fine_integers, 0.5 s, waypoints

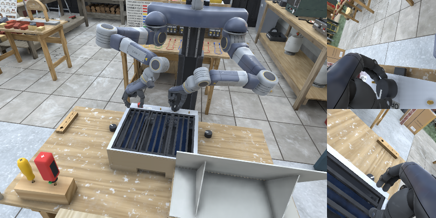R 456 -240 179, 0 0 -100, 10 -99 0, 40, tips 15 19 125, 24 74 125, 6 74 125, -10 40 66, -21 39 59. L 367 -51 139, 19 -19 -96, 72 69 1, 31, tips 14 -23 124, 24 -69 125, 7 -69 125, -10 -43 56, -22 -42 51. Base. Camera 1216 -5 761, -79 -10 -61, -15 99 4
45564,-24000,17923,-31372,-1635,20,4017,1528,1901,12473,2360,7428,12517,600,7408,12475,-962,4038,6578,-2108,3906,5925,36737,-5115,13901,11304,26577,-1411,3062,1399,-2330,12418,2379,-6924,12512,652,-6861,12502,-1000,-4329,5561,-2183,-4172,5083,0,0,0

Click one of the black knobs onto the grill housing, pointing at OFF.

45570,-23964,17932,-31385,-1634,26,4038,1550,1858,12418,2366,7468,12520,598,7414,12471,-966,4043,6548,-2084,3898,5916,36743,-4981,12727,11378,26495,-1329,1567,1899,-6030,10918,2186,-5055,11922,508,-5105,11795,-1013,-4358,5537,-2144,-4171,5085,-19,-17,-1
